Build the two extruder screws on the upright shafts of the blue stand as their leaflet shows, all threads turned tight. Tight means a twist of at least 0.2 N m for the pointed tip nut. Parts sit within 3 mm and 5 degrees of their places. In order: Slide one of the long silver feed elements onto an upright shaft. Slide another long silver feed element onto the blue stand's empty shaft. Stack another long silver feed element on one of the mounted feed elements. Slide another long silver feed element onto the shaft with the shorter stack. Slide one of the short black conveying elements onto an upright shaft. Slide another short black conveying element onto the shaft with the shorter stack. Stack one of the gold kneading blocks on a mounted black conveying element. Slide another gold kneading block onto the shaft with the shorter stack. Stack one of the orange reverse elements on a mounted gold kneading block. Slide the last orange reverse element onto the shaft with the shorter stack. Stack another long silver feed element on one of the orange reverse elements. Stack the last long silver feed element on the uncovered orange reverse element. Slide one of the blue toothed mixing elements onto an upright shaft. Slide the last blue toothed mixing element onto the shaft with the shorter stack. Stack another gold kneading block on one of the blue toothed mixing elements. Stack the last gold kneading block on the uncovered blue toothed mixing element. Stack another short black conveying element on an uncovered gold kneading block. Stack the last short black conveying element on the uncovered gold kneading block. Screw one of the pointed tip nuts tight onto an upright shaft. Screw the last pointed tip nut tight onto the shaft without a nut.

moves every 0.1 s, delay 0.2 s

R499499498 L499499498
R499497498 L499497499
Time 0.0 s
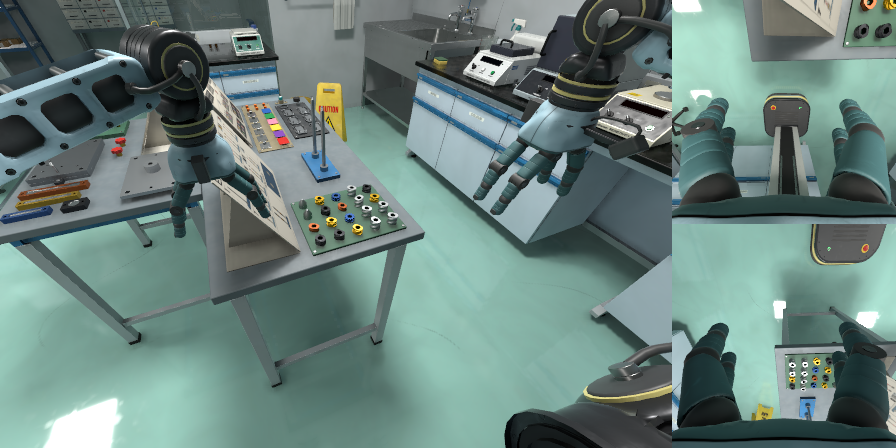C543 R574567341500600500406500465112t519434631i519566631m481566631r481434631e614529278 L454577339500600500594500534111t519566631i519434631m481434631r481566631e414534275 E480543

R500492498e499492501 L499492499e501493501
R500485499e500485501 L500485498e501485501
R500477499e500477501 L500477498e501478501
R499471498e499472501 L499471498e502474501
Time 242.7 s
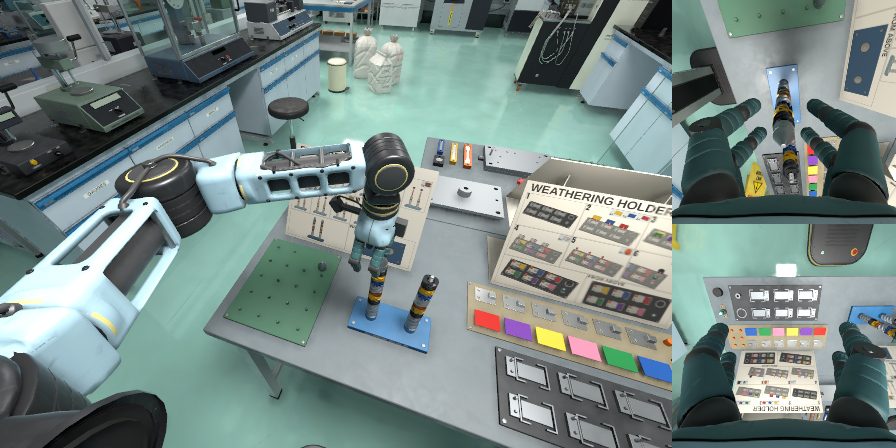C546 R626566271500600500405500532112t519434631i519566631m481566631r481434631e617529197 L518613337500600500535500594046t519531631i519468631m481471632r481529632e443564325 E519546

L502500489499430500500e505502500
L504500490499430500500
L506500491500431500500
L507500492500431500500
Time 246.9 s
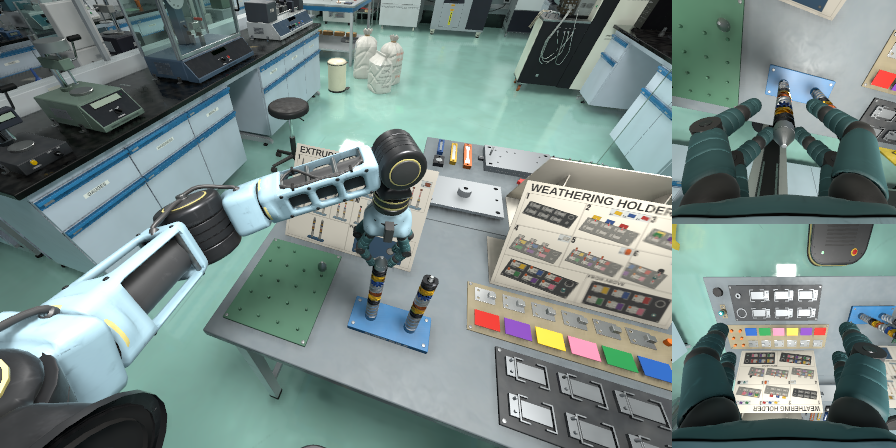C546 R626566271500600500405500532112t519434631i519566631m481566631r481434631e617529197 L523613340500600500600500490045t519531631i519469631m481482632r481518632e450576322 E519546

L507500494500559500500
L507499492501567500500e505490502
L505499490501569500500e503490502
L503500489500570499500e501492502
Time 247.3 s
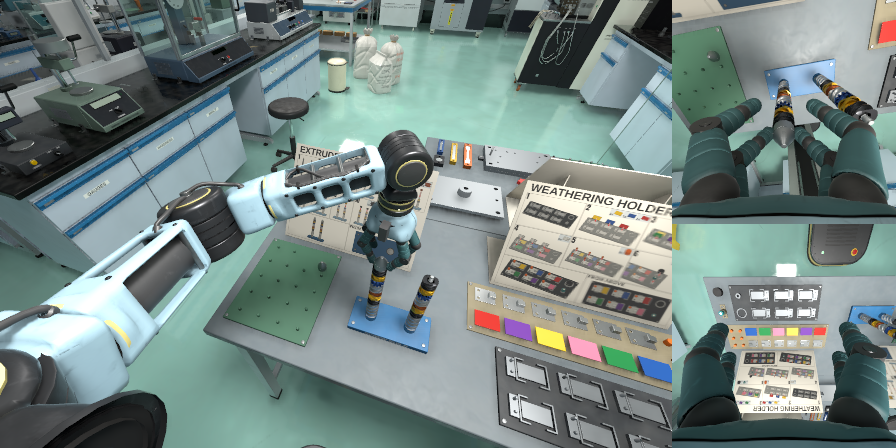C546 R626566271500600500405500532112t519434631i519566631m481566631r481434631e617529197 L525613339500600500582500443045t519531631i519469631m481482632r481518632e452574322 E519546

L501500489499570499500e500493502
L498500489500570500500
L496499489500569500500
L493499490500569500500
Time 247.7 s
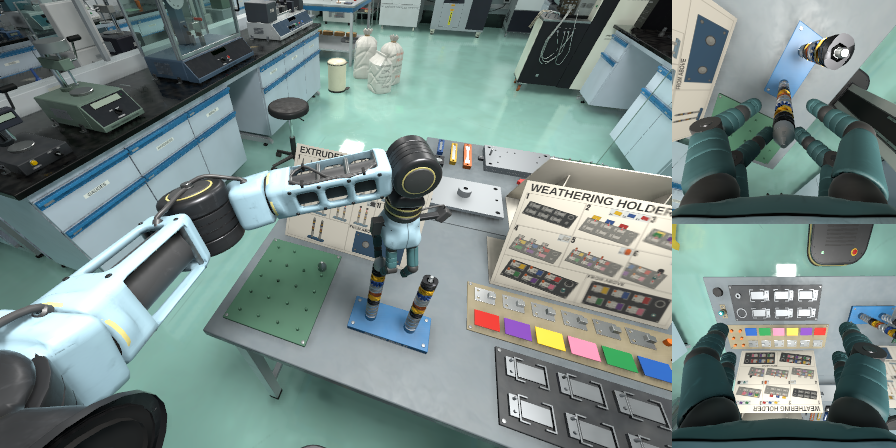C546 R626566271500600500405500532112t519434631i519566631m481566631r481434631e617529197 L527613335500600500508500400045t519531631i519469631m481482632r481518632e452571323 E519546

L491500491499569500500
L490500493500570500500
L488500495500570500500e490492502
L488500498500569500500
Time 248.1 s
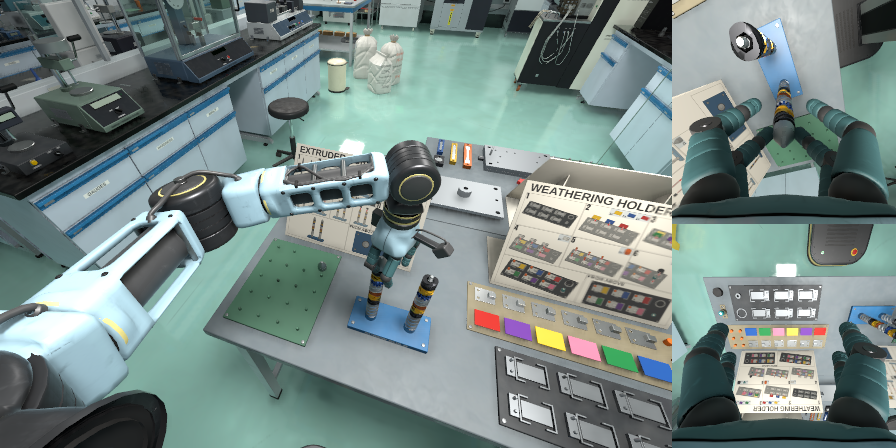C546 R626566272500600500405500532112t519434631i519566631m481566631r481434631e617529198 L526613332500600500428500431045t519531631i519469631m481482632r481518632e450570324 E519546

L488499500500569500500
L488499502500569500500
L489500505500570500500
L490500507500570501500
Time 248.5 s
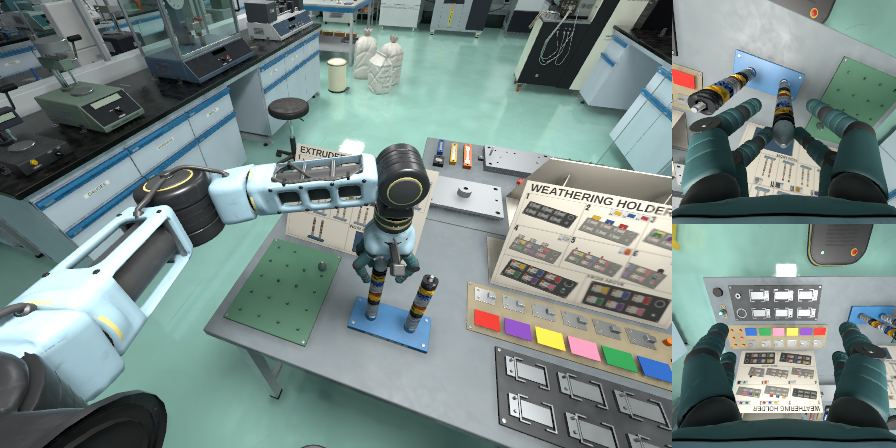C546 R626566272500600500405500532112t519434631i519566631m481566631r481434631e617529198 L522614330500600500401500512045t519531631i519469631m481482632r481518632e446567324 E519546

L492499508500570501500
L494500510500569500500e497493501
L496500510500569500500e498492501
L498500511501570500500
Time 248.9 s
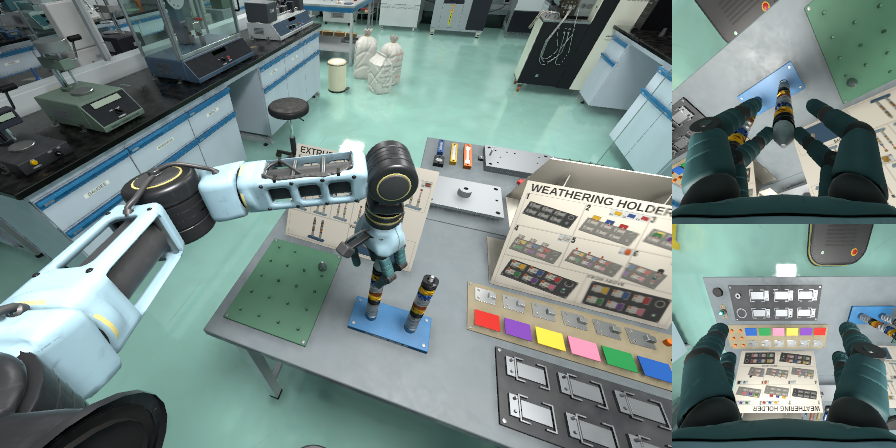C546 R626566272500600500405500532112t519434631i519566631m481566631r481434631e617529198 L519614333500600500447500585045t519531631i519469631m481482632r481518632e443566324 E519546

L501500510501570500500
L504500509500570500500
L505499508500568499500
L506499506500561499500
